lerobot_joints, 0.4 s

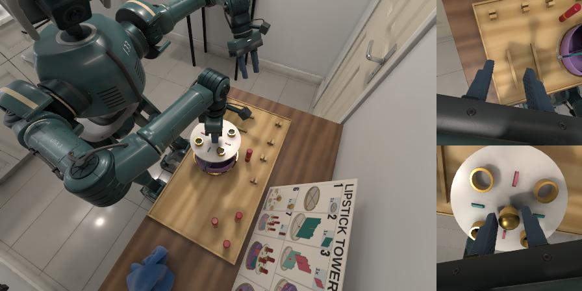R joints 102 12 -92 91 -78 91 55, 430 16 162, 0 0 -100, 40 -92 0, 34. L joints 98 76 -79 122 -88 79 21, 437 281 211, 42 -21 -88, -45 -89 0, 42. Torso joints 320. Base. Camera 598 -297 701, -23 45 -86, 89 45 0
{"right_j1.pos": 102.4, "right_j2.pos": 12.2, "right_j3.pos": -91.5, "right_j4.pos": 90.8, "right_j5.pos": -78.1, "right_j6.pos": 90.7, "right_j7.pos": 55.0, "right_grip.pos": 31, "left_j1.pos": 98.3, "left_j2.pos": 76.3, "left_j3.pos": -78.8, "left_j4.pos": 122.3, "left_j5.pos": -87.7, "left_j6.pos": 78.8, "left_j7.pos": 20.9, "left_grip.pos": 38, "t1.pos": 320.4, "forward.pos": 0.0, "left.pos": 0.0, "turn_left.pos": 0.0}

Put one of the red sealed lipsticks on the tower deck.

{"right_j1.pos": 102.8, "right_j2.pos": 12.2, "right_j3.pos": -91.3, "right_j4.pos": 90.7, "right_j5.pos": -77.7, "right_j6.pos": 91.0, "right_j7.pos": 55.3, "right_grip.pos": 37, "left_j1.pos": 98.3, "left_j2.pos": 76.3, "left_j3.pos": -78.8, "left_j4.pos": 122.3, "left_j5.pos": -87.7, "left_j6.pos": 78.8, "left_j7.pos": 20.9, "left_grip.pos": 38, "t1.pos": 320.5, "forward.pos": -0.2, "left.pos": 0.1, "turn_left.pos": 0.0}
